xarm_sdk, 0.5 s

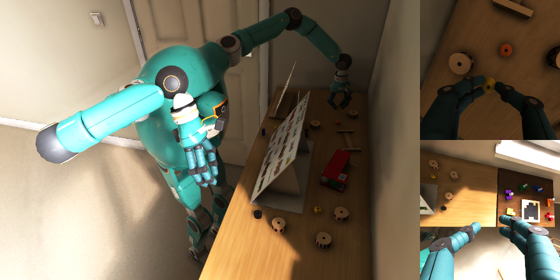R 439 -303 402, 42 -7 -90, 45 -85 27, 31, tips 0 -25 145, 12 24 146, -12 24 147. L 363 642 59, 4 5 -100, -60 -80 -7, 15, tips 0 16 145, 12 -16 146, -12 -16 147. Base. Camera 822 -629 907, -59 52 -62, 72 68 -11
right.set_servo_cartesian([439.4, -303.5, 401.7, 163.2, -19.3, 33.4])
right.set_gripper_position(212)
right.move_thumb(0.0, -24.8, 145.2)
right.move_index(11.5, 23.5, 146.3)
right.move_middle(-11.5, 23.9, 146.6)
left.set_servo_cartesian([363.1, 642.2, 59.2, -176.2, -0.3, -36.7])
left.set_gripper_position(102)
left.move_thumb(0.0, 16.0, 145.2)
left.move_index(11.5, -16.0, 146.1)
left.move_middle(-11.5, -16.4, 146.6)
base.move(0.0, 0.0, 0.0)

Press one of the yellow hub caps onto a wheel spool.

right.set_servo_cartesian([440.0, -303.5, 401.1, 163.2, -19.3, 33.4])
right.set_gripper_position(211)
right.move_thumb(0.0, -25.3, 144.9)
right.move_index(11.5, 23.3, 146.3)
right.move_middle(-11.5, 24.1, 146.4)
left.set_servo_cartesian([451.4, 566.0, 94.5, -166.1, -4.3, -37.1])
left.set_gripper_position(0)
left.move_thumb(0.0, 2.4, 139.7)
left.move_index(11.5, -6.0, 142.1)
left.move_middle(-11.5, -4.4, 142.6)
base.move(0.1, 0.0, 0.0)
